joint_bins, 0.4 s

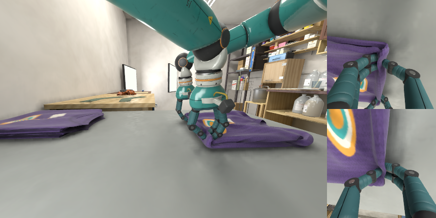R joints 77 106 -67 109 90 -76 -22, 421 -496 24, -2 -18 -98, 65 75 -15, 1, tips 0 -7 142, 12 11 145, -12 11 145. L joints 134 -19 -86 55 -80 65 149, 277 -365 26, 4 -22 -98, 66 74 -14, 3, tips 0 9 142, 12 -12 145, -12 -11 145. Torso joints 388. Base. Head -46 12. Camera 161 -67 166, 68 -70 -21, -72 -70 0

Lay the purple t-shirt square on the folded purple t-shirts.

134 126 135 126 131 118 135 0 128 128 128 128 128 128 128 128 128 132 139 131 139 129 132 123 0 128 128 128 128 128 128 128 128 128 128 128 128 128 128 128
